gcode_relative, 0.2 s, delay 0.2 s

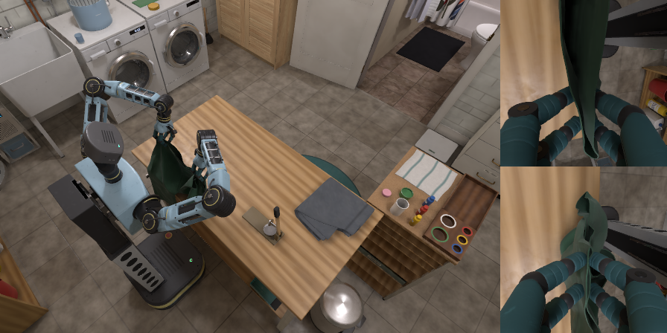R 348 -142 206, -28 0 -96, -96 -1 28, 0, tips 19 -4 131, 19 11 133, -19 9 132, -19 -6 131. L 345 142 205, -28 0 -96, -96 0 28, 0, tips 20 3 132, 19 -12 132, -19 -7 132, -19 8 132. Base. Camera -21 -810 1334, 41 40 -82, 70 -71 1

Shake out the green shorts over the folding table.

T1 G91 G1 X23.3 Y-0.2 Z-16.9 A-0.3 B-2.3 C0.0 S0.3
T2 G91 G1 X23.8 Y0.4 Z-17.2 A0.0 B-1.9 C0.0 S0.5
